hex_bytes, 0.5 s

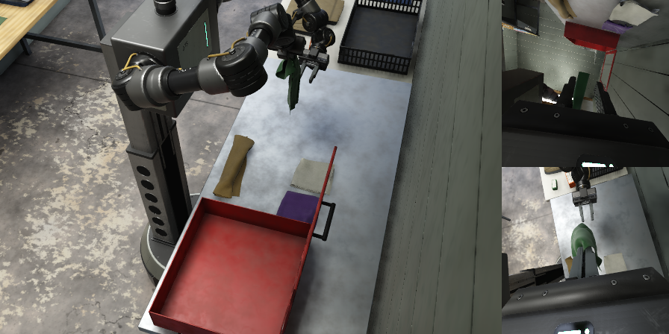R 100 1057 1346, 18 83 53, 94 0 -33, 2. L 172 1304 1514, -39 17 -90, 92 0 -40, 35. Base. Camera 1545, -2 77 64, 100 3 0

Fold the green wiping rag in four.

800800800800800800F89800800800800800800AE7800800800
